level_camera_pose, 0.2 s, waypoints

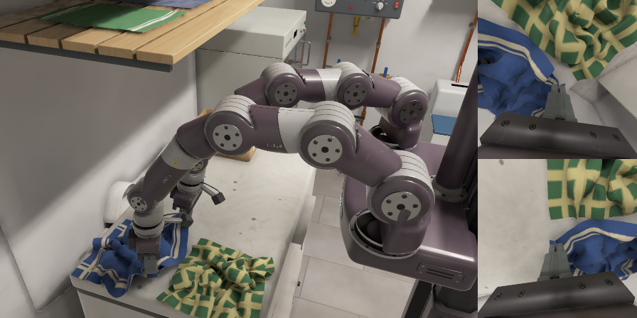R -134 749 834, -15 99 5, -27 0 -96, 3. L -197 751 666, -5 100 -1, 15 0 -99, 2. Base. Camera 812, 1 54 84, 100 -2 0
R466687459485599505473500404003 L451688417495600499515500401002 B500500500

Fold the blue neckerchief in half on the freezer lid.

R467685460485599505471500404001 L450686417494600499508500400000
